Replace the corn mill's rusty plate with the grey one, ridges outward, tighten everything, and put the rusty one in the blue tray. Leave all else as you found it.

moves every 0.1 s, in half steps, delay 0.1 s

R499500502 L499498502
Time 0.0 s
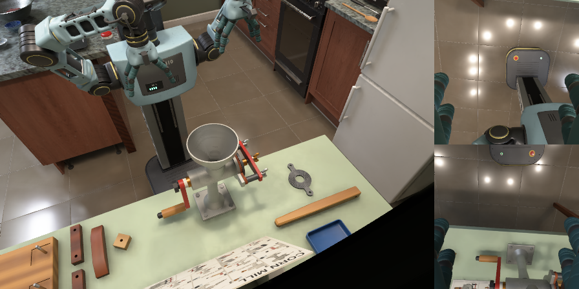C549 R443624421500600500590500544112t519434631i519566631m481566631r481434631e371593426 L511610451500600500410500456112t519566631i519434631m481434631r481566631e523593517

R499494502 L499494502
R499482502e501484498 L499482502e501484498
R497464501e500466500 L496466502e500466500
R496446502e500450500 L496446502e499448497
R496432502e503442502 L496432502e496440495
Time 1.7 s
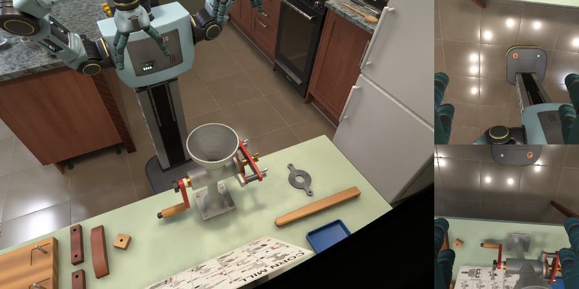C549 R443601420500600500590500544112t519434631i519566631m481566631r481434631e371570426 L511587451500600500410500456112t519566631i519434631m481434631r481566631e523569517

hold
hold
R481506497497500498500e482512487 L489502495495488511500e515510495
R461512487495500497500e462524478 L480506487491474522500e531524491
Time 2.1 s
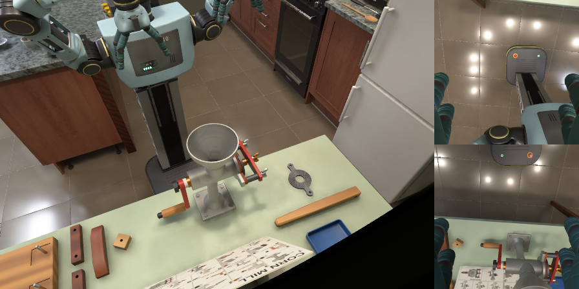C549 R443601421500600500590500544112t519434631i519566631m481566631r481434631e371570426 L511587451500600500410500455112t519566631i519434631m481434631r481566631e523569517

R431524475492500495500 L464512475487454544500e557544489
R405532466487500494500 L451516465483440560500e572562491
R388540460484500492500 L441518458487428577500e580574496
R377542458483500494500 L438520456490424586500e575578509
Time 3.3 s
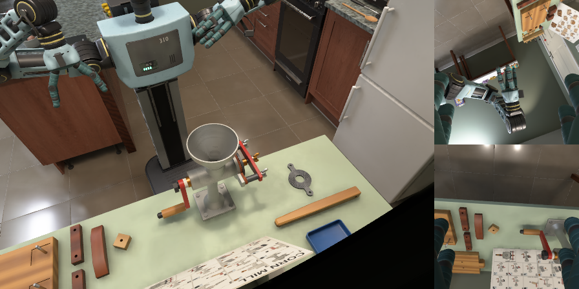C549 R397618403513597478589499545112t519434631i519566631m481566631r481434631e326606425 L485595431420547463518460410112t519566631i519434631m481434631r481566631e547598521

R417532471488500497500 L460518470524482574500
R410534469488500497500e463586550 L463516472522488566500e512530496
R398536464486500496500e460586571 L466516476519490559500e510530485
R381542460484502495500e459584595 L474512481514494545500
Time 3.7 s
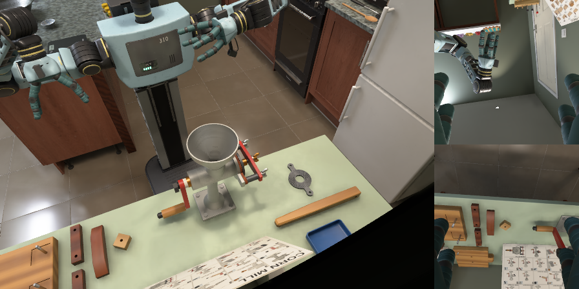C549 R382624397517594470589498546112t519434631i519566631m481566631r481434631e319622430 L477598425410512457542489410112t519566631i519434631m481434631r481566631e550606520

R369544457482504495500e459574616
R370544458480502494500e469560620
R375544459482502495500e476538624
R389538463483502497500e483518612 L501500503
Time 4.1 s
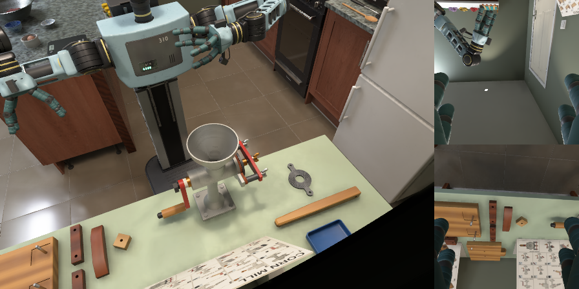C549 R362631389521590462589498545112t519434631i519566631m481566631r481434631e313634446 L475599423410501456544500410112t519566631i519434631m481434631r481566631e551608519

R409530471486502496500
R438520482
R466510490
hold
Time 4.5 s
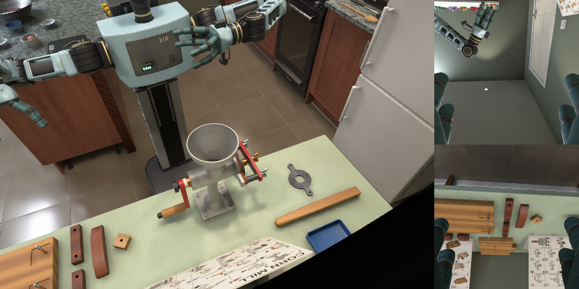C549 R349636385523587456589499545112t519434631i519566631m481566631r481434631e311637460 L475599423410501456544500410112t519566631i519434631m481434631r481566631e551608518

hold
R499498502
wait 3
L500498504
R500496504 L500498507
hold
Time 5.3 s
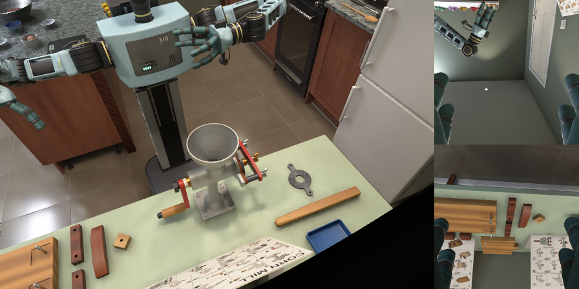C549 R348636384522587456590500544112t519434631i519566631m481566631r481434631e311637462 L475599423410501456544500410112t519566631i519434631m481434631r481566631e551608518

L498498506
hold
hold
hold
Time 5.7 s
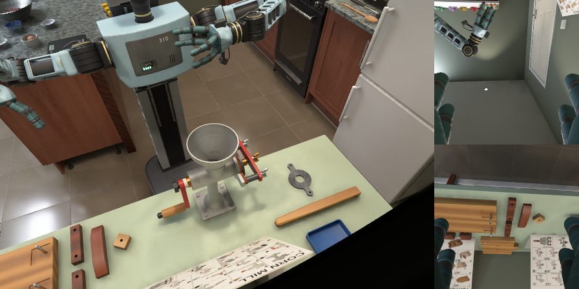C549 R348636384522587456590500544112t519434631i519566631m481566631r481434631e311637462 L474599424410501456544500410112t519566631i519434631m481434631r481566631e551609519

hold
B503502500
B508508499
R503498502 B516516497
R509498501499500502500 L509502501501500503500 B525525495
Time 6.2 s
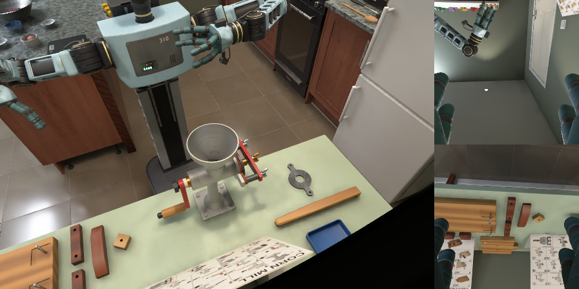C549 R349636384523587455590499544112t519434631i519566631m481566631r481434631e313637461 L475598423410501456544499410112t519566631i519434631m481434631r481566631e553609518

B532532495
B538538494
B543542493
L500498500 B548546492
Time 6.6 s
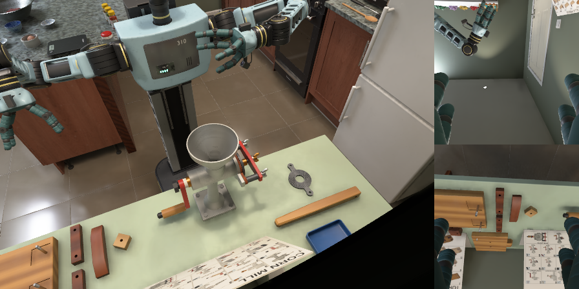C549 R364636380521587455590500543112t519434631i519566631m481566631r481434631e328637457 L491599417410500457543500410112t519566631i519434631m481434631r481566631e569609511

B550548492
B551549492
B551549492
B549548492
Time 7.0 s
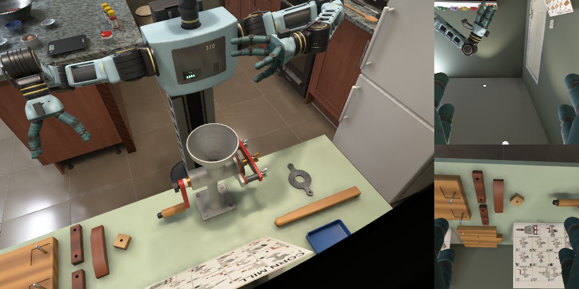C549 R390636370520587454591500541112t519434631i519566631m481566631r481434631e353638450 L518598404409500459541500409112t519566631i519434631m481434631r481566631e595609498

B546545492
B541541493
B536535494
B530529495
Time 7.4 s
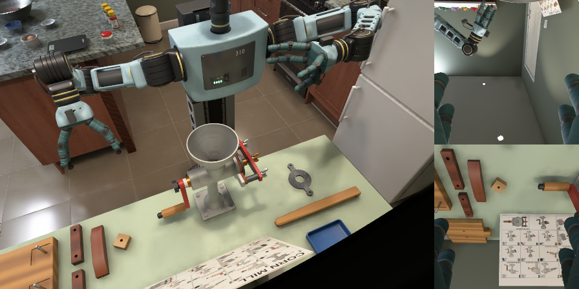C549 R412636362519587454592500539112t519434631i519566631m481566631r481434631e377638443 L541599394408500461539501408112t519566631i519434631m481434631r481566631e620609485

B522521496
B514514498
hold
hold
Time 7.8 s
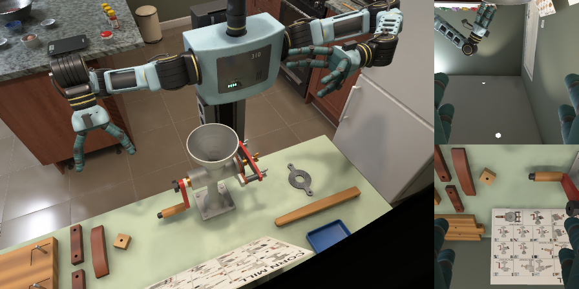C549 R422636358519587454593500538112t519434631i519566631m481566631r481434631e389638439 L551599389407500462538501407112t519566631i519434631m481434631r481566631e633609479

hold
hold
hold
hold
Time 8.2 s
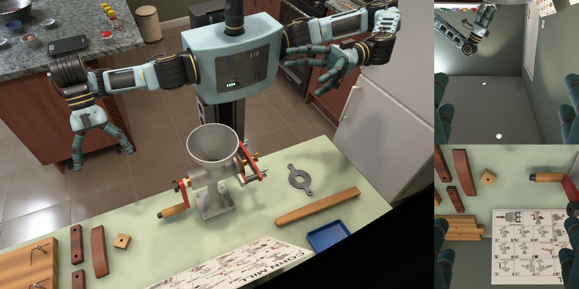C549 R420636359519587454593500538112t519434631i519566631m481566631r481434631e390638439 L549598389407500462538500407112t519566631i519434631m481434631r481566631e633609478

hold
hold
hold
hold
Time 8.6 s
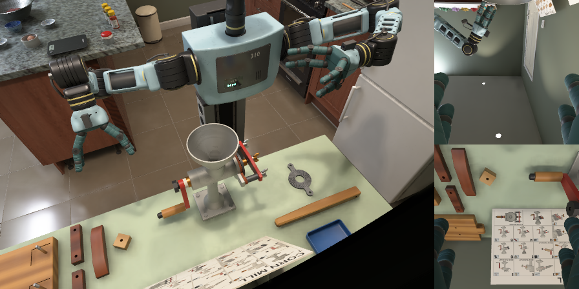C549 R421636359519587454593500538112t519434631i519566631m481566631r481434631e390638439 L550598389407500462538500407112t519566631i519434631m481434631r481566631e633609478

hold
hold
hold
hold
L500520504
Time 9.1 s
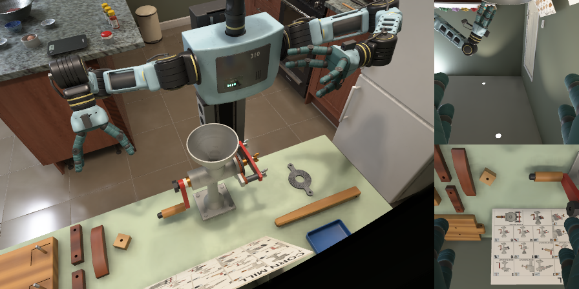C549 R421636359519587454593500538112t519434631i519566631m481566631r481434631e390637439 L550598389407500462538500407112t519566631i519434631m481434631r481566631e633609478

L501546503
L501586503
L501618503
L501642503
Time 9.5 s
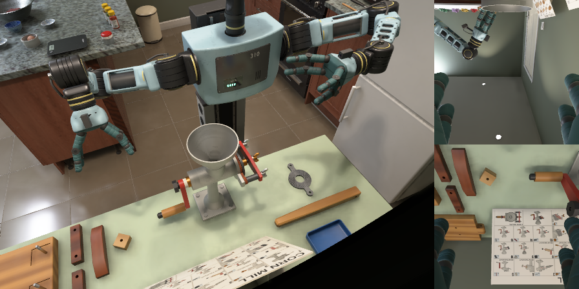C549 R421636359519587454593500538112t519434631i519566631m481566631r481434631e390637439 L550606389407500462538500407112t519566631i519434631m481434631r481566631e634611478

L501654503
L501660503e505548487
L498662504e502544479
L498662504
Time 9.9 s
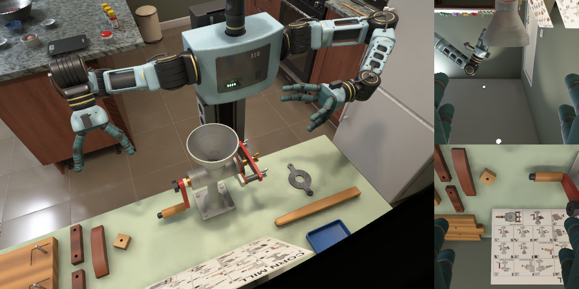C549 R421636359519587454593500538112t519434631i519566631m481566631r481434631e390637439 L550630389407499462538500407112t519566631i519434631m481434631r481566631e635619478

L500660504
L501658503
L500652504
L500630504499500497500
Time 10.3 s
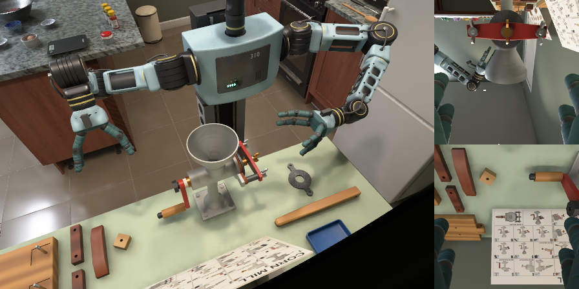C549 R421636359519587454593500538112t519434631i519566631m481566631r481434631e390638438 L550655389407499462538500407112t519566631i519434631m481434631r481566631e635627473

L500602504e493534471
L501564503e494522481
Le496508486
L499512502
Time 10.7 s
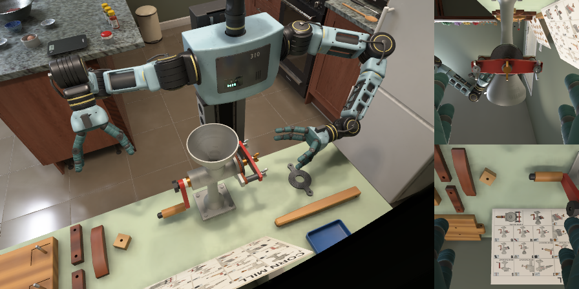C549 R421636359519587454593500538112t519434631i519566631m481566631r481434631e390638439 L550670389407500462538500407112t519566631i519434631m481434631r481566631e634634468

hold
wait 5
L502500501
hold
hold
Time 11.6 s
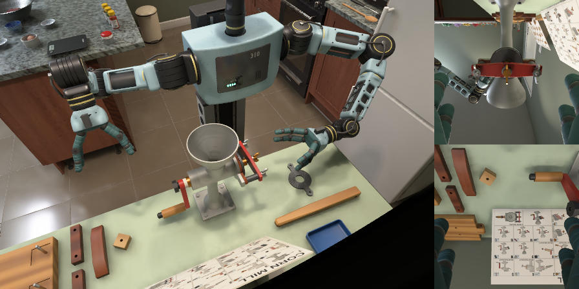C549 R421636359519587454593500538112t519434631i519566631m481566631r481434631e390637439 L550671389407500462538500407112t519566631i519434631m481434631r481566631e634634468

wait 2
L501498503 E492508
E472528
E450550
E441558
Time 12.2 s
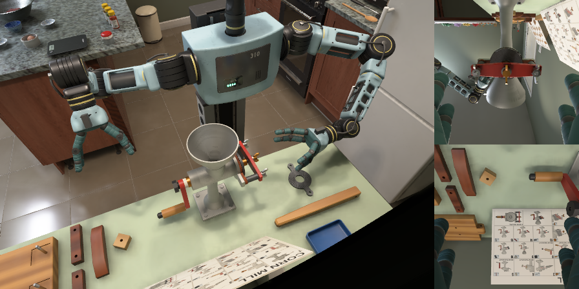C549 R421636359519587454593500538112t519434631i519566631m481566631r481434631e390637439 L550671388407500462538500407112t519566631i519434631m481434631r481566631e634634468

E454546
hold
hold
hold
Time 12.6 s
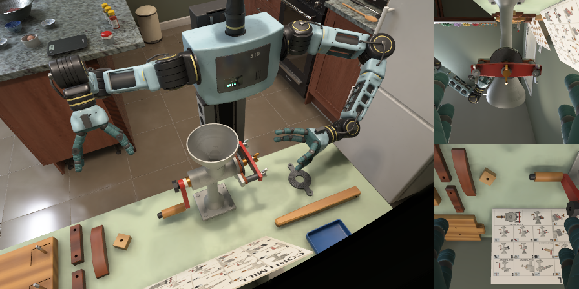C549 R421636359519587454593500538112t519434631i519566631m481566631r481434631e390637439 L550671388407500462538500407112t519566631i519434631m481434631r481566631e634634468

hold
hold
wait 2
Lt500487505i500507503m500507503r500493503
Lt500458509i500522508m500522508r500478508
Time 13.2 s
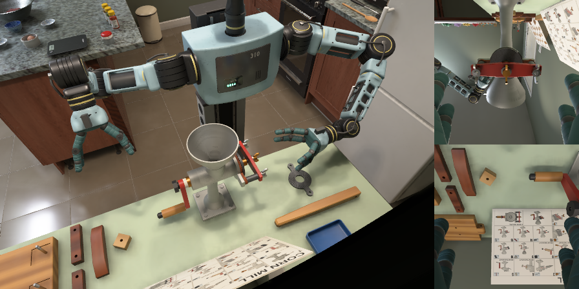C549 R421636359519587454593500538112t519434631i519566631m481566631r481434631e390637439 L550671388407500462538500407112t519566631i519434631m481434631r481566631e634634468

Lt500433503i500540509m500540509r500460509
Lt500419484i500549505m500549505r500451505
Lt500436476i500533502m500533502r500468502
Lt500466482r500483500
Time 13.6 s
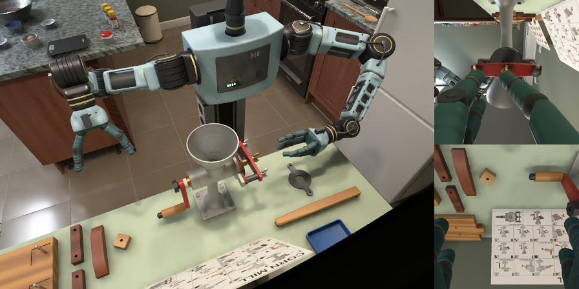C549 R421636359519587454593500538112t519434631i519566631m481566631r481434631e390637439 L550671388407500462538500407000t519487632i519475641m481475641r481525641e634634468

Lt500484489i500513499m500505500r500496500
Lt498494495i500514499m500502499r500498499
Lt493501498i500519491m500503492r500497492
Lt488512501i500517477m500503477r500496478
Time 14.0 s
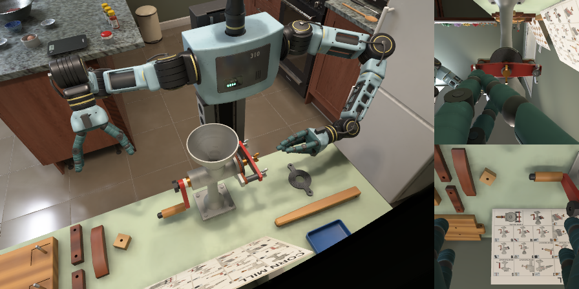C549 R421636359519587454593500538112t519434631i519566631m481566631r481434631e390637439 L550671388407500462538500407000t518480629i519470641m481485640r481516640e634634468

Lt487517502i500516469m500504469r500498468
Lt490515502i500508474m500498473r500501473
Lt495507500i500504484
Lt497503500i500498494r500501493
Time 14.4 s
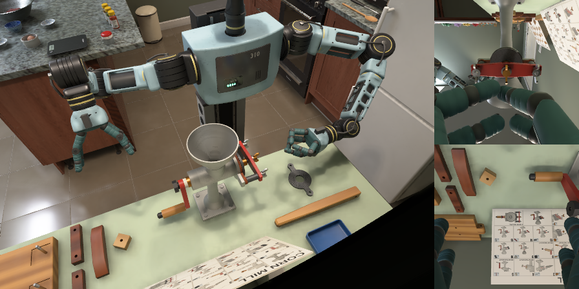C549 R421636359519587454593500538112t519434631i519566631m481566631r481434631e390637439 L550671388407500462538500407000t503498631i519486613m481490610r481511610e634634468

Lt498502500m500499497r500501497
L498498501498500500500t499502501i500499497
L484498504485500494500t499500500i500501497m500500499
L467494506468500488500i500502496
L440492509442500477500t499499501
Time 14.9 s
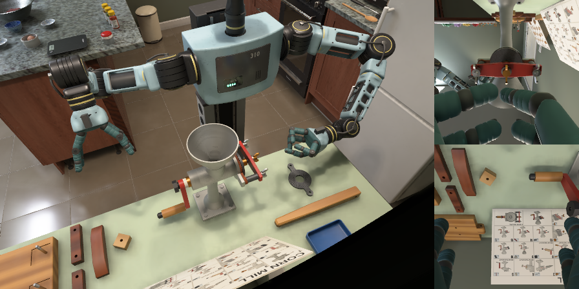C549 R421636359519587454593500538112t519434631i519566631m481566631r481434631e390637439 L550671388407500462538498407000t502500632i519485608m481488606r481512606e634635468

L415488509420502467500
L396486511405502461500
L390484511401502460500
L398486505413500468500
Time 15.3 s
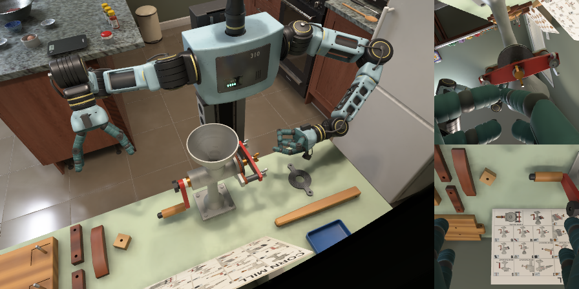C549 R421636359519587454593500538112t519434631i519566631m481566631r481434631e390637439 L538670389407500463534460415000t501500633i519487606m481488605r481512606e632639465

L409488500434500475500
L429492494460498486500e477536461
L448494493479498493500
L468498494
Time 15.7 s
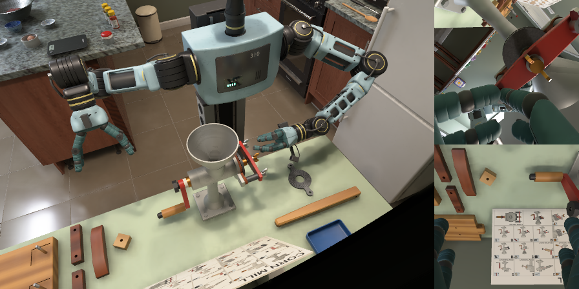C549 R421636359519587454593500538112t519434631i519566631m481566631r481434631e390637439 L525668390407500464525427436000t501499633i519487606m481488605r481512606e629647459

hold
hold
hold
hold
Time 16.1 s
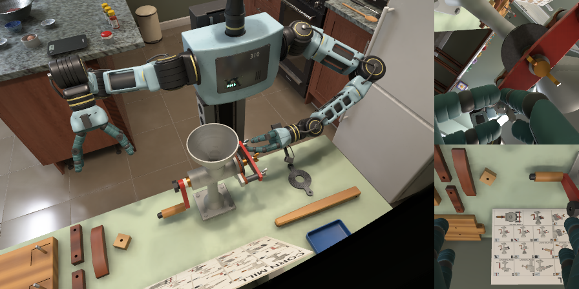C549 R421636359519587454593500538112t519434631i519566631m481566631r481434631e390638439 L519668388407500463524423441000t501499633i519487606m481488605r481512606e627649456

L497516514
L493528527
L486524546
L482504555
L482474553t500501500
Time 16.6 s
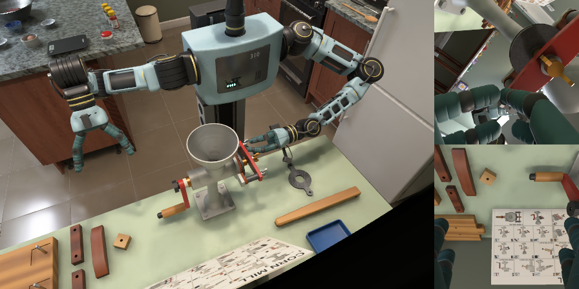C549 R420636359519587454593500538112t519434631i519566631m481566631r481434631e390638439 L518671391407500463524423441000t501501633i519487606m481488605r481512606e627651458

L488450538t500500499
L498438510t499500499
L511440480t499499499
L520462455
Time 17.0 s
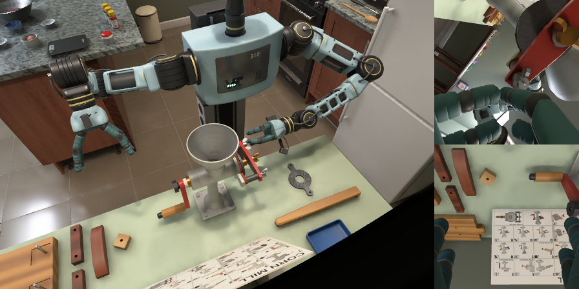C549 R420636359519587454593500538112t519434631i519566631m481566631r481434631e390638439 L516666397407500462524423441000t502499632i519487606m481488605r481512606e628650461

L525490442t499503500
L522526448t499504501
L516552463t499505501
L503562495
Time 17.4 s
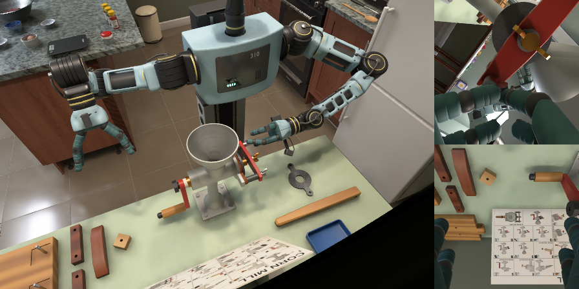C549 R421636359519587454593500538112t519434631i519566631m481566631r481434631e390638439 L519662390407500463524423441000t501499632i519487606m481488605r481512606e628646457

L494558523t499501500
L483536549t499500500
L478508562
L479476557
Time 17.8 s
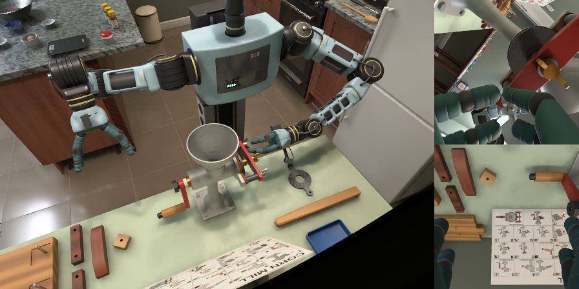C549 R421636358519587454593500538112t519434631i519566631m481566631r481434631e390638439 L519671389407500463524423441001t501504633i519487606m481488605r481512606e627652458

L485450542t500496498
L497436514t499495498
L508438484t499497498e511452480
L519458459t499498499
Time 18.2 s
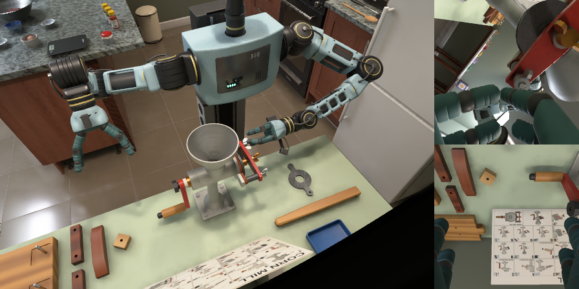C549 R420636359519587454593500538112t519434631i519566631m481566631r481434631e390638439 L516666397407500462524423440000t502499632i519487606m481488605r481512606e628651462

L525486442
L522522446t499504502
L517548459500500500500t499506503
L505562489t499505502
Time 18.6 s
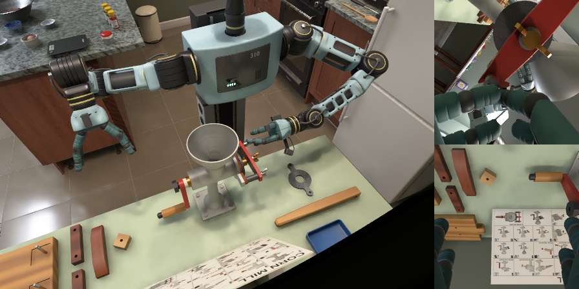C549 R421636359519587454593500538112t519434631i519566631m481566631r481434631e390637439 L519662390407500463524423440000t501495630i519487606m481488605r481512606e629645457

L495562519t499503501
L486540546
L478512562
L479478559t499499499
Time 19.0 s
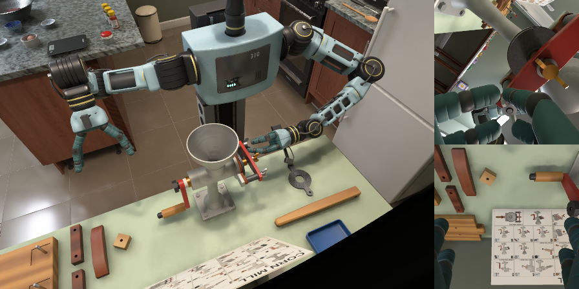C549 R421636358519587454593500538112t519434631i519566631m481566631r481434631e390638439 L519671390407500463524423440000t501504634i519487606m481488605r481512606e627651458

L485452544t500497499
L496436516
L507436487t499498499
L518456461t499500499
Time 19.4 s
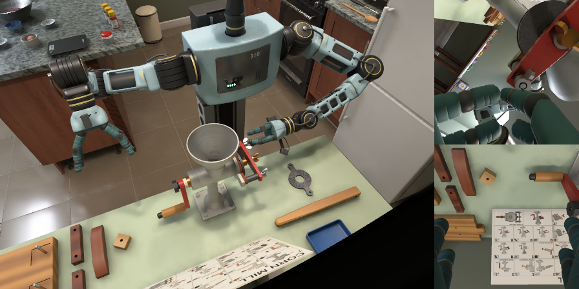C549 R420636359519587454593500538112t519434631i519566631m481566631r481434631e390638439 L517667397407500463524423440000t501500633i519487606m481488605r481512606e628650462

L524482444t499501499
L523518444e493488469
L517546457t499504501
L508562485
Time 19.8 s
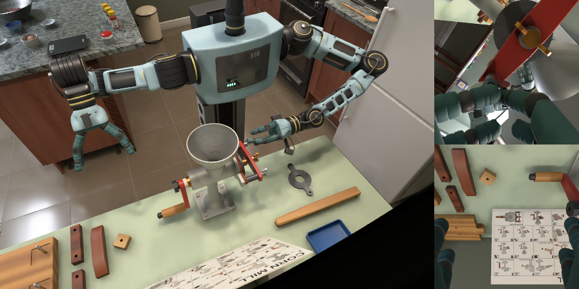C549 R421636359519587454593500538112t519434631i519566631m481566631r481434631e390637439 L519662391407500463523423440000t501497631i519487606m481488605r481512606e629645458

L496562517t499502500
L486542546t499500500
L478516562
L479482559
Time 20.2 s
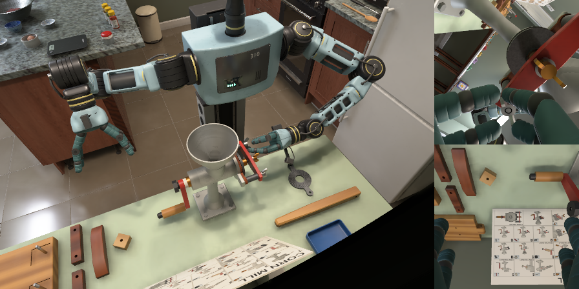C549 R421636358519587454593500538112t519434631i519566631m481566631r481434631e390637439 L520671390407500463524423440000t501503633i519487606m481488605r481512606e627650458

L484454546t500496498
L496438517t499496498
L506436491t499498499
L517456465
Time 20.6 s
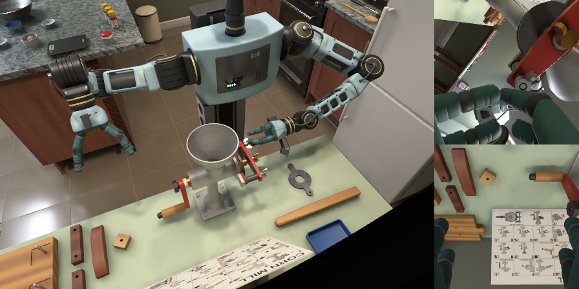C549 R420636359519587454593500538112t519434631i519566631m481566631r481434631e390638439 L517667397407500463524423440000t501498632i519487606m481488605r481512606e629650462

L521482450t499503501
L521516452
L514536462
L510538478t499505502
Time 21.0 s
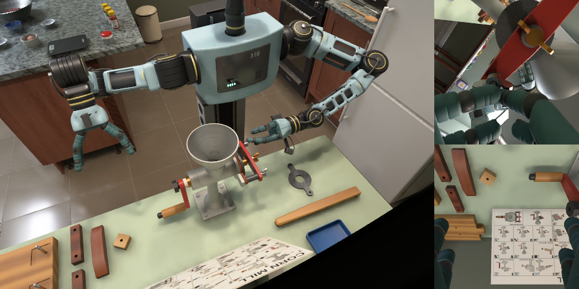C549 R421636359519587454593500538112t519434631i519566631m481566631r481434631e390637439 L519662392407500463523423440000t501495631i519487606m481488605r481512606e629645458

Lt499504501
hold
hold
Lt500498499
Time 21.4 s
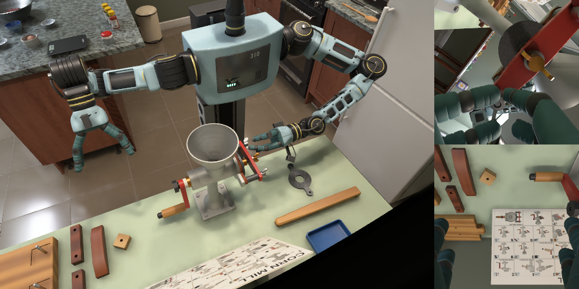C549 R421636359519587454593500538112t519434631i519566631m481566631r481434631e390637439 L520667389407500463524423440000t501503634i519487606m481488605r481512606e628648457

Lt500497498
Lt500496498
hold
hold
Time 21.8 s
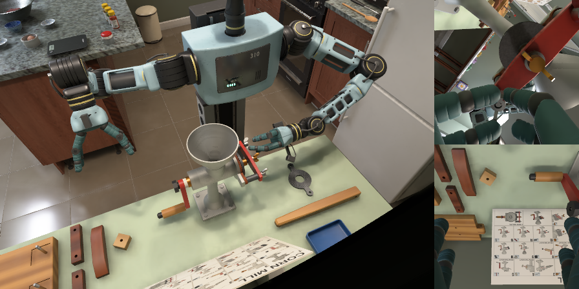C549 R420636359519587454593500538112t519434631i519566631m481566631r481434631e390637439 L520667389407500463524423440000t501503633i519487606m481488605r481512606e628648457

L513500505
L528500505t499496499
L544498489e512472509
L554494464t499495498
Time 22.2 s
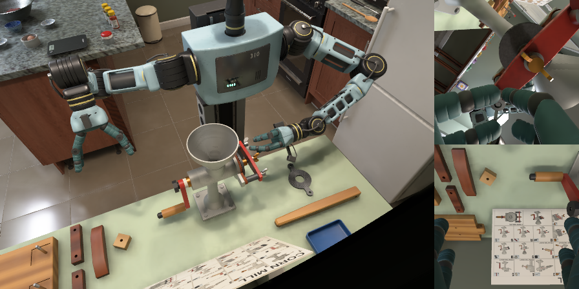C549 R420636359519587454593500538112t519434631i519566631m481566631r481434631e390637439 L522667389407500463524423440000t501502633i519487606m481488605r481512606e628647458

L556490427t500497499
L547488398t500501500
L524488397
L502490412500500500500
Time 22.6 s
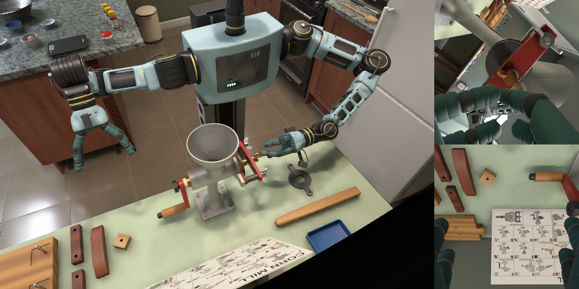C549 R421636359519587454593500538112t519434631i519566631m481566631r481434631e390637439 L530666380407500463524423440000t501498632i519487606m481488605r481512606e629642455

L484492442
L477496467
L481496487
hold
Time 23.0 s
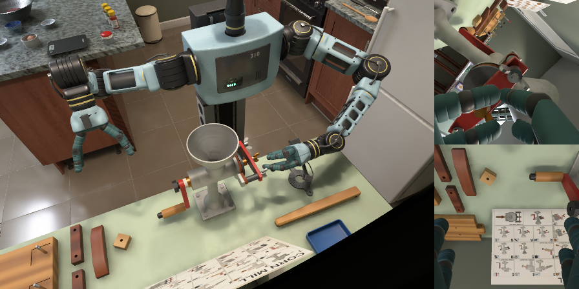C549 R420636359519587454593500538112t519434631i519566631m481566631r481434631e390637439 L529665368407500464523423440000t501499632i519487606m481488605r481512606e624642447

hold
hold
hold
L506484493
L511472480
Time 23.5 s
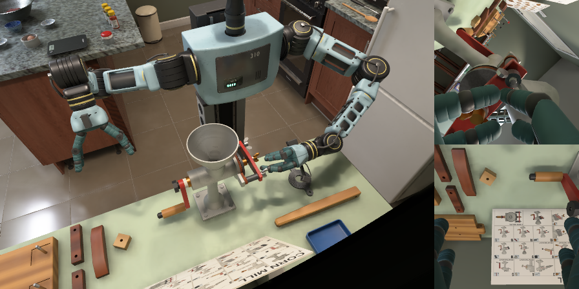C549 R421636359519587454593500538112t519434631i519566631m481566631r481434631e390637439 L528665367407500463524423440000t501499632i519487606m481488605r481512606e624642446

L518476461
L522492448e483486469
L521522452e477502467
L513548466t500506502
